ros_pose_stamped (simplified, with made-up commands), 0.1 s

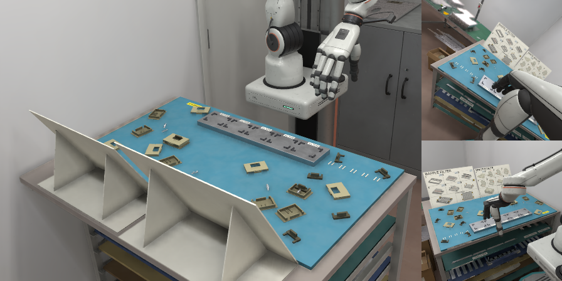R 265 370 174, 0 0 -100, 100 0 0, 136, tips 21 -16 175, 30 148 177, 6 149 178, -18 150 173, -40 147 146. Base. Camera 1700 1137 904, -63 -60 -50, -66 75 -7
pose: {position: {x: 0.2653, y: 0.3699, z: 0.1743}, orientation: {x: 0.707, y: 0.707, z: -0.001, w: 0.000}}
gripper: {position: 0.1363}
thumb: {thumb_x: 0.0212, thumb_y: -0.0155, thumb_z: 0.1753}
index: {index_x: 0.0298, index_y: 0.1485, index_z: 0.1770}
middle: {middle_x: 0.0056, middle_y: 0.1485, middle_z: 0.1779}
ring: {ring_x: -0.0178, ring_y: 0.1496, ring_z: 0.1727}
little: {little_x: -0.0399, little_y: 0.1470, little_z: 0.1459}
base: {forward: 0.0000, left: 0.0000, turn_left: 0.000}

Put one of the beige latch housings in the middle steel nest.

pose: {position: {x: 0.2652, y: 0.3700, z: 0.1743}, orientation: {x: 0.707, y: 0.707, z: -0.001, w: 0.000}}
gripper: {position: 0.1167}
index: {index_x: 0.0241, index_y: 0.1485, index_z: 0.1764}
middle: {middle_x: 0.0061, middle_y: 0.0889, middle_z: 0.1545}
ring: {ring_x: -0.0173, ring_y: 0.0934, ring_z: 0.1608}
little: {little_x: -0.0369, little_y: 0.1120, little_z: 0.1519}
base: {forward: -0.0001, left: 0.0000, turn_left: 0.000}
